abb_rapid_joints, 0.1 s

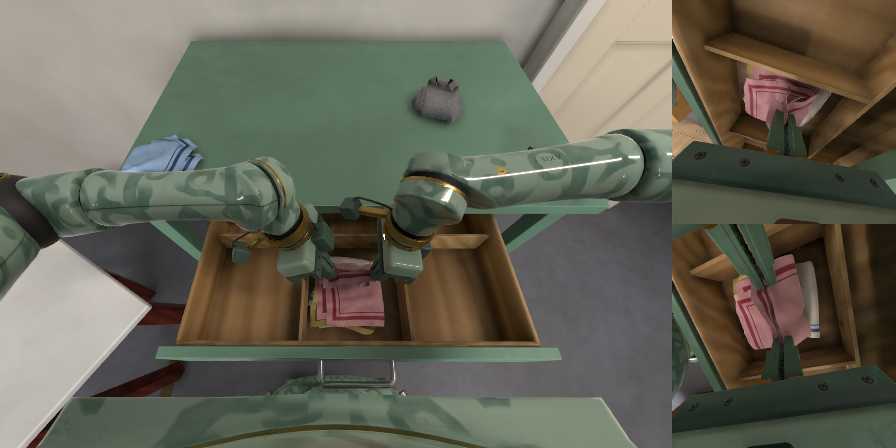R joints 96 35 -100 128 -125 85 -17, 368 -74 746, -13 19 -97, 99 -7 -15, 4. L joints 81 32 -86 125 99 -84 25, 370 13 747, -14 -40 -91, 99 0 -16, 3. Torso joints 173. Base. Head 0 60. Camera 212 0 1186, 50 0 -87, 0 -100 0
T_ROB_R: MoveAbsJ [96.0,35.5,-99.9,127.9,-124.5,85.0,-17.2], vmax, fine, tool0;
T_ROB_R: g_MoveTo 3.8;
T_ROB_L: MoveAbsJ [80.6,32.4,-85.7,124.7,98.6,-83.7,25.5], vmax, fine, tool0;
T_ROB_L: g_MoveTo 3.2;
Set_torso [172.6];
Set_base [0.0,0.0,0.0];
Set_head [0.1,60.0];

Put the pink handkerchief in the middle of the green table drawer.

T_ROB_R: MoveAbsJ [94.7,35.5,-99.9,130.0,-124.0,85.3,-15.4], vmax, fine, tool0;
T_ROB_R: g_MoveTo 0.7;
T_ROB_L: MoveAbsJ [80.0,32.5,-86.7,127.3,98.7,-83.5,27.7], vmax, fine, tool0;
T_ROB_L: g_MoveTo 0.3;
